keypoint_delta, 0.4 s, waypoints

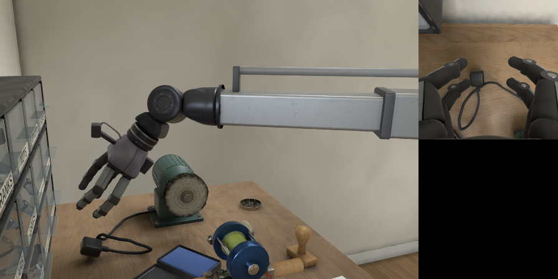R -237 302 692, -65 75 -8, -26 -13 96, 58, tips 18 -37 147, 18 37 146, -18 37 146, -18 -37 146. Camera 431, 0 25 97, 100 0 0

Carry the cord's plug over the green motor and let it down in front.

R502546500499499495496498504t500500500i500500500m500500500r500500500
